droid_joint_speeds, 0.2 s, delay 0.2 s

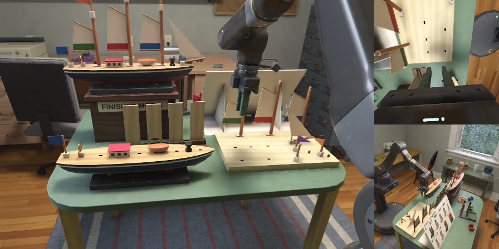R joints -3 51 67 3 63 95, 639 -29 196, 0 4 -100, -100 6 0, 26. Torso joints 511. Base. Camera -97 303 524, 88 -18 -44, -19 -98 2

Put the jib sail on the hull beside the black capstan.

[0.53, 0.15, -0.50, 0.47, 0.50, -0.63, 0.76, 0.000, 0.000, 0.000, 0.00]
